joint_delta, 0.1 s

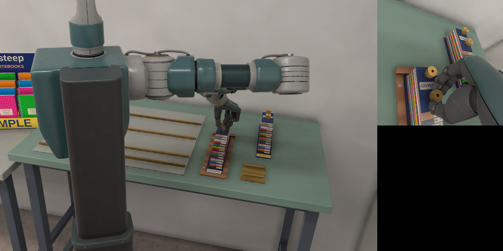R joints 78 103 -105 129 -145 72 -76, 332 -466 82, 0 0 -100, 47 -88 0, 16, tips 15 31 124, 24 62 126, 6 62 125, -10 40 66, -21 39 59. Torso joints 743. Base. Camera -854 7 768, 84 -24 -48, -25 -97 4

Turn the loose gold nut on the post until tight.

R500500500500500500500498t500499500i500500499m500495500r500500500l501500499 B500500500
